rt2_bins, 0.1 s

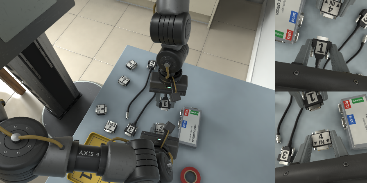R 611 -16 55, -26 70 -67, 94 35 0, 39. L 580 63 82, 9 -19 -98, -91 -41 0, 39. Camera 689 -240 725, -29 40 -87, 84 54 -3

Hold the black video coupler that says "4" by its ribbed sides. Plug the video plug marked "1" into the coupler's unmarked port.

0 126 130 123 128 128 128 199 129 126 117 118 125 127 200
